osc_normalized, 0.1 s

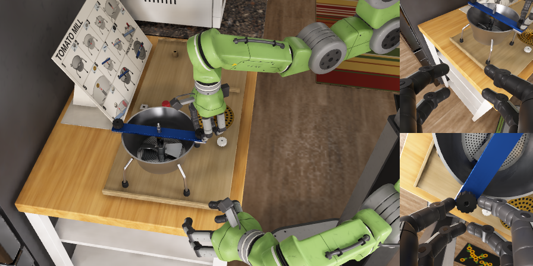R 473 -112 176, -1 0 -100, 22 -98 0, 27, tips 18 -21 146, 18 22 147, -18 8 142, -18 -8 142. L 535 168 222, 38 -72 -58, -88 -47 0, 44, tips 18 30 146, 18 -30 146, -18 -30 146, -18 30 146. Base. Camera 629 595 1003, -12 -64 -76, -98 19 0

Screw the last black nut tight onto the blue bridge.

[0.009, -0.016, 0.002, 0.006, 0.001, 0.271, 0.38, 0.000, -0.013, -0.002, 0.000, 0.015, -0.004, 0.000, 0.044, 0.008, 0.000, -0.041, 0.008, 0.000, 0.000, 0.000, 0.000, 0.000, 0.000, 0.29, 0.000, 0.000, 0.000, 0.000, 0.000, 0.000, 0.000, 0.000, 0.000, 0.000, 0.000, 0.000, 0.000, 0.000, 0.000]
